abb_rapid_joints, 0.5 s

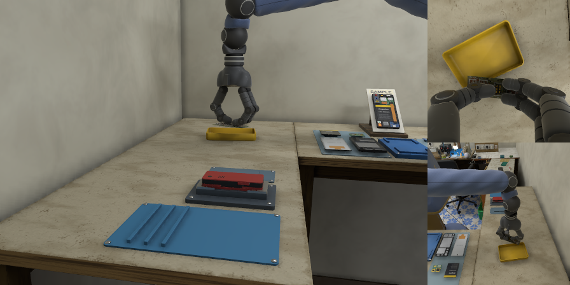R joints 135 52 -141 96 -74 24 -35, 755 -521 58, -1 1 -100, -94 33 1, 10, tips 0 -18 159, 15 16 160, -15 15 160. Torso joints 462. Camera 573 552 251, 22 -95 -23, -97 -22 1
MoveAbsJ [134.6,51.7,-140.9,96.3,-74.0,24.5,-34.8], vmax, fine, tool0;
g_MoveTo 10.5;
Set_thumb [0.0,-17.6,158.6];
Set_index [15.2,15.7,160.4];
Set_middle [-15.2,15.2,160.0];
Set_torso [462.4];

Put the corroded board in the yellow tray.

MoveAbsJ [134.1,53.1,-142.6,91.4,-74.7,24.4,-63.0], vmax, fine, tool0;
g_MoveTo 0.0;
Set_thumb [0.0,-9.9,154.3];
Set_index [15.2,9.5,157.5];
Set_middle [-15.2,9.1,156.9];
Set_torso [463.6];
